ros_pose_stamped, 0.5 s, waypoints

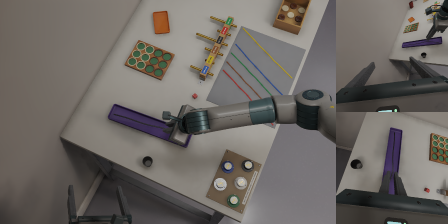R 755 -118 60, 45 7 -89, 32 -94 9, 14. L 726 221 296, 74 -39 -55, -65 -64 -41, 128. Base. Camera 407 215 1406, 27 -26 -93, -75 -66 -3
right_pose: {position: {x: 0.7546, y: -0.1176, z: 0.0603}, orientation: {x: 0.957, y: 0.168, z: 0.235, w: 0.003}}
right_gripper: {position: 0.0141}
left_pose: {position: {x: 0.7262, y: 0.2214, z: 0.2961}, orientation: {x: -0.770, y: 0.424, z: -0.476, w: 0.007}}
left_gripper: {position: 0.1280}
base: {forward: 0.0000, left: 0.0000, turn_left: 0.000}

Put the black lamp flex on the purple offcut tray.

right_pose: {position: {x: 0.7050, y: -0.1263, z: 0.1519}, orientation: {x: 0.957, y: 0.168, z: 0.236, w: 0.002}}
right_gripper: {position: 0.0885}
left_pose: {position: {x: 0.7259, y: 0.2212, z: 0.2963}, orientation: {x: -0.770, y: 0.424, z: -0.477, w: 0.007}}
base: {forward: -0.0001, left: -0.0002, turn_left: 0.000}
